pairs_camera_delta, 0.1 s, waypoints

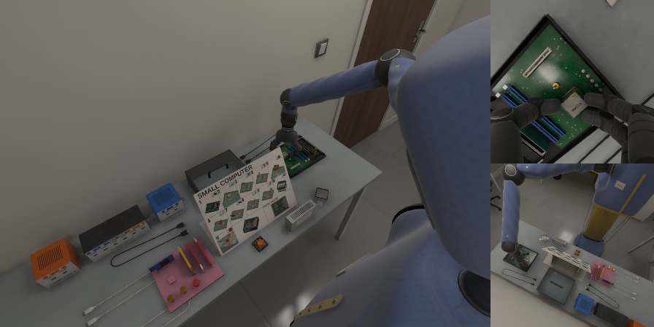R 213 -48 1437, 3 68 73, -98 -12 16, 34, tips 0 -29 159, 15 28 160, -15 27 160. Base. Camera 1065, -3 -67 -74

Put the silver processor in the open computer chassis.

position x=+1 y=+1 z=+2 grip=-15 thumb thumb_x=+0 thumb_y=+2 thumb_z=-1 index index_x=+0 index_y=-3 index_z=-1 middle middle_x=+0 middle_y=-3 middle_z=-1 | base forward=+0 left=+0 turn_left=+0.1
